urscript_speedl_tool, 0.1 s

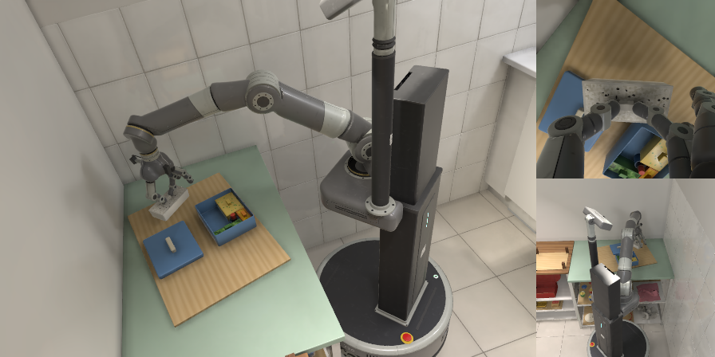R -511 887 1038, -5 100 2, 49 0 87, 17, tips 0 -20 175, 30 101 174, 0 20 177, -30 99 174. Base. Camera 1019, -11 64 76, 99 16 0

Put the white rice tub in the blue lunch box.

speedl(in_tool([-0.178, 0.012, -0.013, 0.08, 0.05, -1.13]), a=5)
rq_move(250)
set_thumb([0.000, 0.000, 0.000])
set_index([0.000, 0.000, 0.000])
set_middle([0.000, 0.000, 0.000])
set_ring([0.000, 0.000, 0.000])
set_base([0.000, 0.000, 0.00])
